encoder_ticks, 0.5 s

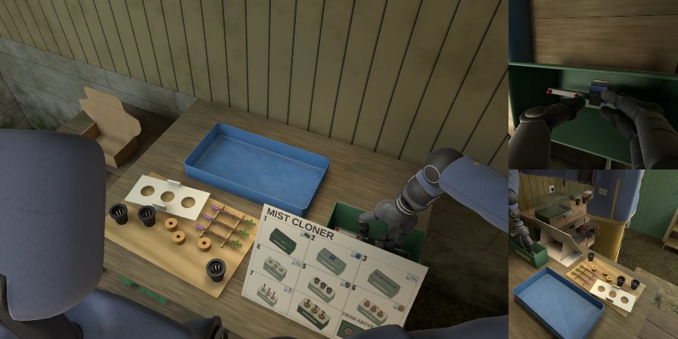R joints 105 74 -119 115 -63 5 -126, 631 -458 100, 7 24 -97, -24 -94 -25, 25, tips 0 -25 176, 15 23 177, -15 23 177. Torso joints 787. Base. Camera -39 -230 1068, 67 13 -74, 18 -98 -1
3245,2886,691,3352,1330,2108,618,25,0,-25,176,15,23,177,-15,23,177,787,0,0,2048

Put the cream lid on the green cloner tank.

3305,2844,731,3395,1278,2106,777,80,0,-56,176,15,54,178,-15,54,178,788,0,0,2048
